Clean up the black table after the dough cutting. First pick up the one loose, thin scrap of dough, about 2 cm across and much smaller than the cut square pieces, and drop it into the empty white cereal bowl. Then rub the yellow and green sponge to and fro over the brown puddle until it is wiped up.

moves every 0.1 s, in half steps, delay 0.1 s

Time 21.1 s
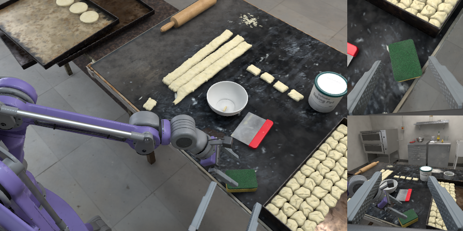C554 R526647311541507591590515459080e413632309 L537718360563577492487500401080e400636362

L445432500
L453444500
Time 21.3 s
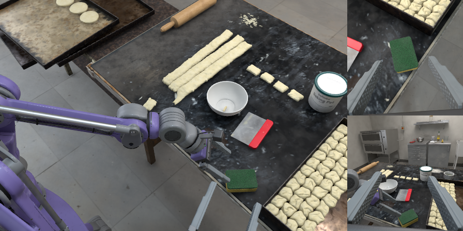C554 R526647311541507591590515459080e413632309 L529708360563577492487500401080e392633362

L466460501
L482480500
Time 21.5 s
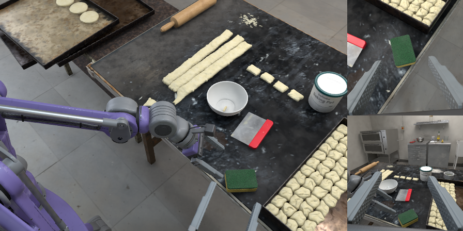C554 R526647311541507591590515459080e413632309 L527705360563577492487500401080e387632362

hold
hold
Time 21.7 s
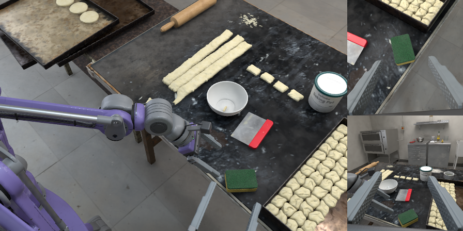C554 R526647311541507591590515458080e413632309 L526704360563577492487500401080e386631362

hold
hold
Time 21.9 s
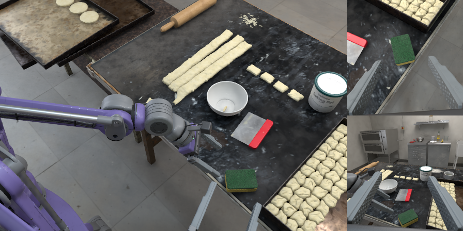C554 R526647311541507591590515458080e413632309 L526704360563577492487500401080e386631362

hold
hold
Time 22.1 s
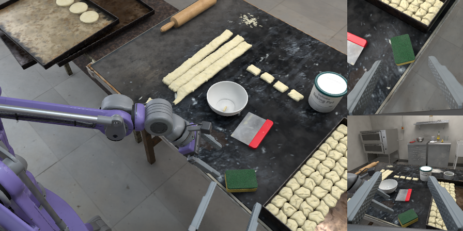C554 R526647311541507591590515458080e413632309 L526704360563577492487500401080e386631362

hold
hold
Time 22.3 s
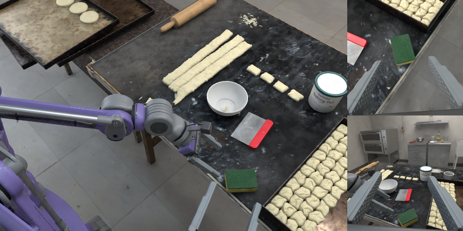C554 R526647311541507591590515458080e413632309 L526705360563577492487500401080e386631362

hold
hold
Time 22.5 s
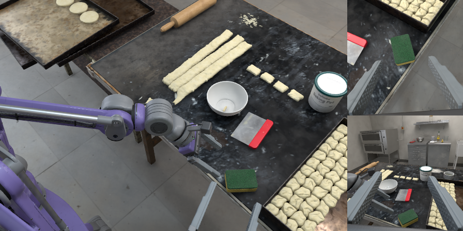C554 R526647311541507591590515458080e413632309 L526705360563577492487500401080e386631362

hold
hold
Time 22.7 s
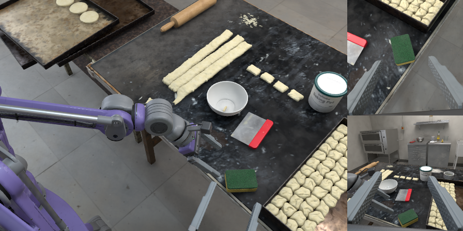C554 R526647311541507591590515458080e413632309 L526705360563577492487500401080e386631362

hold
hold
